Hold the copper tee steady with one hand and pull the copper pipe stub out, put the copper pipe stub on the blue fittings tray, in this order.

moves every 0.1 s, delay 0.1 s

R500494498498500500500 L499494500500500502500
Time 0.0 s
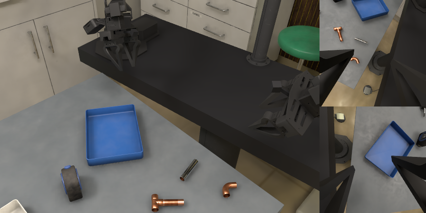C541 R476626440518587454454466418066 L550612370450580533548493588066

L494494497499498502500
L486494493498495502500
L475497486497491501500
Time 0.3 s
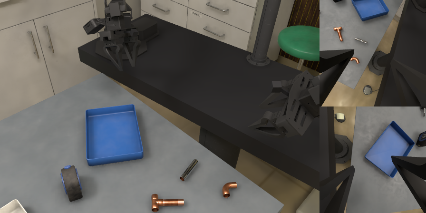C541 R476626440518587454454466418066 L550612370449580533547493588066

L465503479497488499500
L457510473496485498500
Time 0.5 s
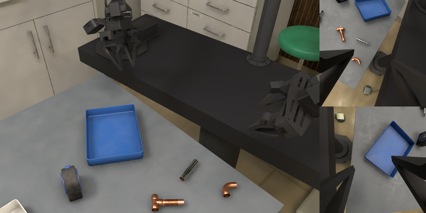C541 R476626440518587454454466418066 L545613367448581528541494591066

L451516469496482497500
L445521469495481498500
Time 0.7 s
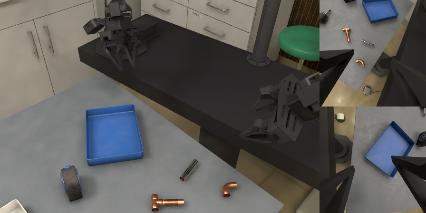C541 R476626440518587454454466418066 L541615363448582524534495594066

L442524470495481499500
L440527474495483500500
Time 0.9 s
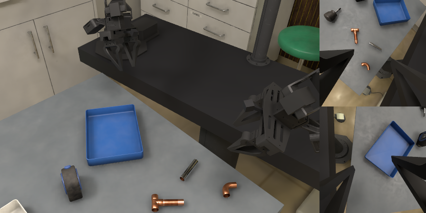C541 R476626440518587454454466418066 L533619358448584516524496597066

L439530477496485500500
L440534481496487501500
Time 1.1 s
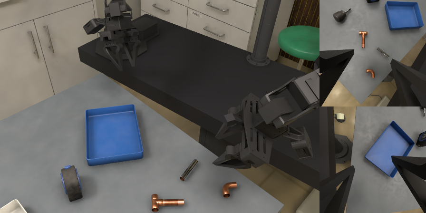C541 R476626440518587454454466418066 L524624354448585509514498599066

L440537484496488502500
L444538490497491502500
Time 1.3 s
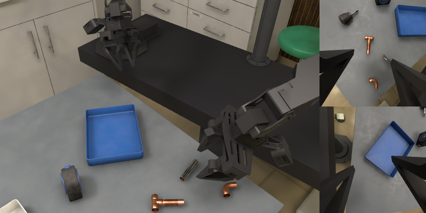C541 R476626440518587454454466418066 L516630351448585504506499600066

L450537495498494502500
L459531499498496501500
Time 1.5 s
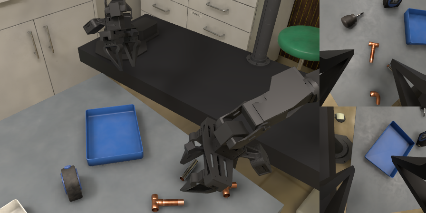C541 R476626440518587454454466418066 L508637349448585500501500600066

L469523501
L479512501
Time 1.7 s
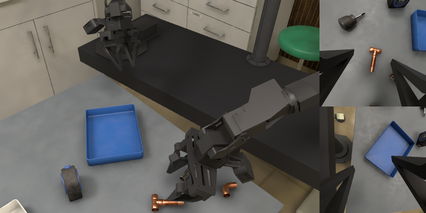C541 R476626440518587454454466418066 L501645349449586498498501600066

L486503501
hold
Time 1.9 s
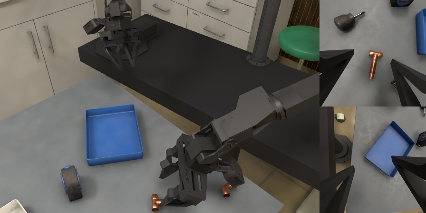C541 R476626440518587454454466418066 L500647349449586498498501600066

hold
L493493501
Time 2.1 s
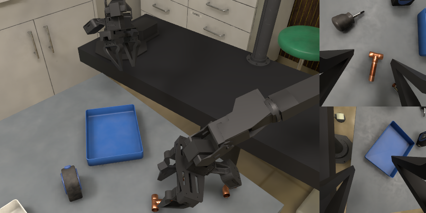C541 R476626440518587454454466418066 L499648349449586498498501600066

L493497502499500501500
L491504504499499498495
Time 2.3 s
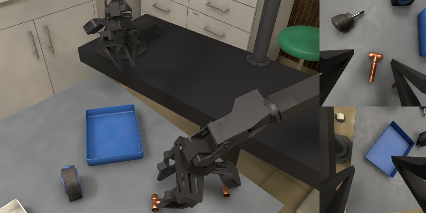C541 R476626440518587454454466418066 L499648349449586498498501600063

L490513506499499494500
L489521508500498491500
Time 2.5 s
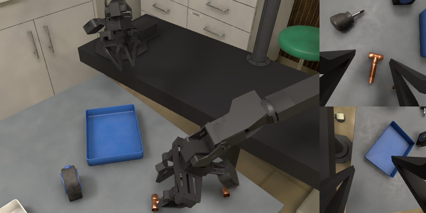C541 R476626440518587454454466418066 L498650350452587497497502600061

L489525508500499492500
L489526506500499494500
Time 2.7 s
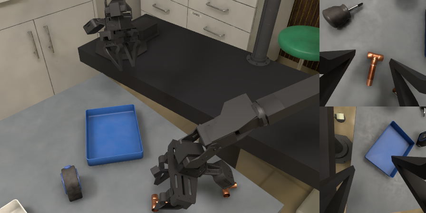C541 R476626440518587454454466418066 L497655351457590497496501600061

L490521504
L491515503
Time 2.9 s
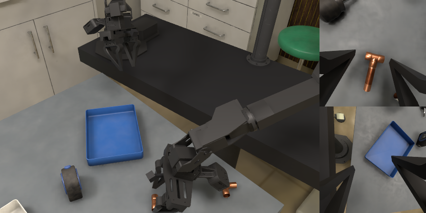C541 R476626440518587454454466418066 L496660352460592497496501600061

L492506501
hold
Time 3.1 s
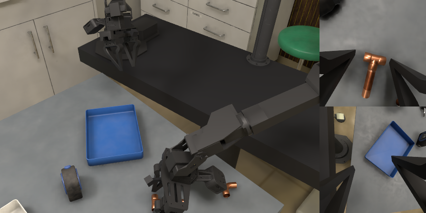C541 R476626440518587454454466418066 L496664352461592497496501600061

hold
L493492500
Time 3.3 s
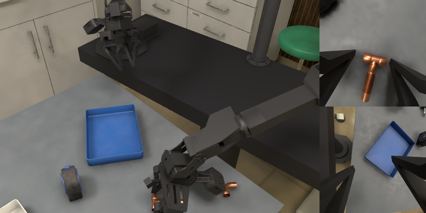C541 R476626440518587454454466418066 L496664352461592497496501600061

hold
L494493501
L495494501499500502460
L495494501499500502460
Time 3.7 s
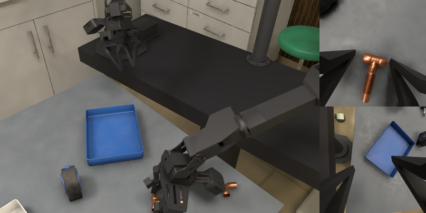C541 R476626440518587454454466418066 L496664352461592497495502600044

L495494501499500502460
L495494501499500502490
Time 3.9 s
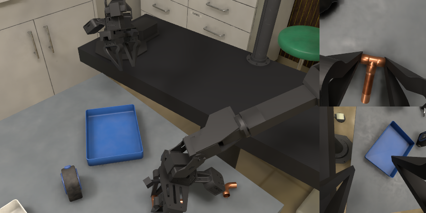C541 R476626440518587454454466418066 L496664352461592497496502600038

R501494498498500499500 L495491501499500502490
R505490493496502497500 L493476501499500504490
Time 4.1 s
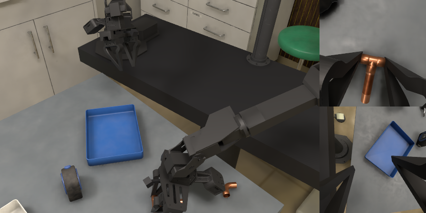C541 R476626440518587454454466418066 L496664352461592496496502600038

R510486487494504494500 L491459502499500507500
R515482482491506489500 L490447504500500507500
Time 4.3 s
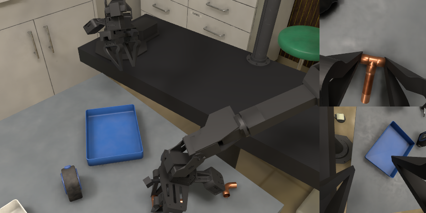C541 R476626439518587454453466418066 L496664352461592496495502600038

R520478478490508485500 L489438507502499508500
R524478475489510482500 L489437516506499509500
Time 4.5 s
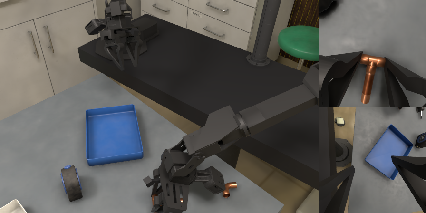C541 R479623436523583449447466422066 L496661353462592497495501600038

R526477474489511480500 L490443525510498510500
R525476473490512479500 L489451531513498511500
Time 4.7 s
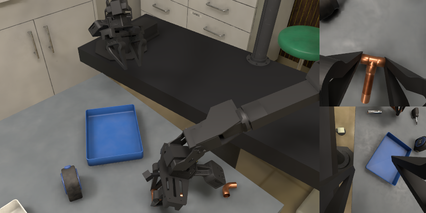C541 R482622434526579445441468426066 L495657355461592499494498600038

R523475473490513478500 L487455534514497512500
R520474473491515478500 L487460535515496512500
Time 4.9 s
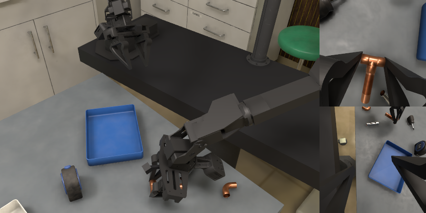C541 R486619430531573439433471431066 L494654359458591506493491599038

R518473473491515478500 L486462535516495513500
R516473474492516478500 L486462534516494512500
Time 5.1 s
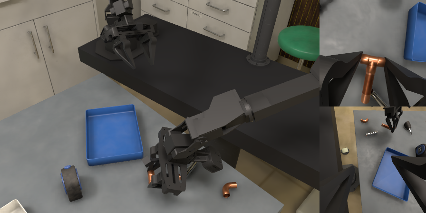C541 R489616427534567434425477438066 L493653365455589512491482598038

R514474474493516479500 L487462532516494512500
R512474475493516479500 L487461531516494512500
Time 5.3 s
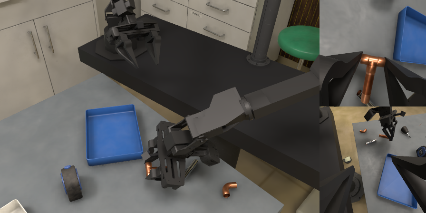C541 R491613423536561429418484445066 L491652370452586518489473596038

R509475476494516479500 L488461530516493512500
R506476477494517479500 L488460529516493511500
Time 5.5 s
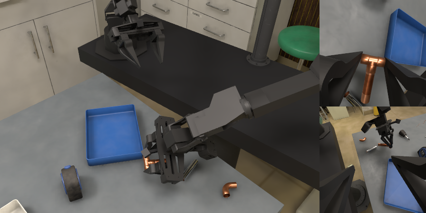C541 R493609419536553423411494455066 L490651375448581525485462591038

R504478478495517479496 L489459527516492511500
R501479479496518479500 L489459526516492510500
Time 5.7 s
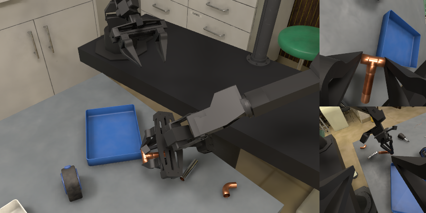C541 R494607417535549420408501461066 L489650379445579529483456588038

R499481480496518479496 L489459524516491510500
R497484481497519480500 L489459523516491510500
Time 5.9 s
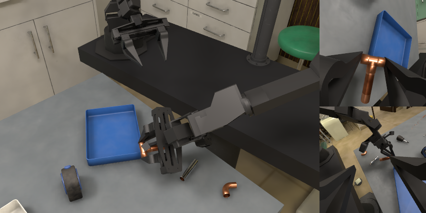C541 R494605414532545416405511470061 L488648382442575533480448583038

R497487483498519480500 L490458522515490510500
R496491485499519480500 L491458520515490509500
